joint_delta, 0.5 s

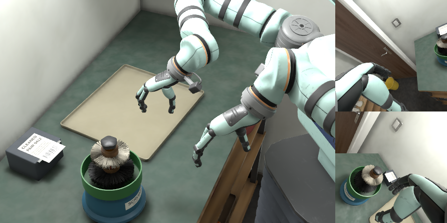R joints 92 71 -70 129 109 -119 141, 435 -200 291, -1 -1 -100, 91 -41 0, 54, tips 13 6 105, 18 72 105, 3 73 105. L joints 127 73 -82 120 126 -100 106, 407 136 445, 0 0 -100, -100 0 0, 81, tips 13 10 103, 18 -89 104, 3 -90 105. Torso joints 315. Base. Camera 721 784 1147, -23 -73 -64, -95 30 0

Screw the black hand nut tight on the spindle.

done
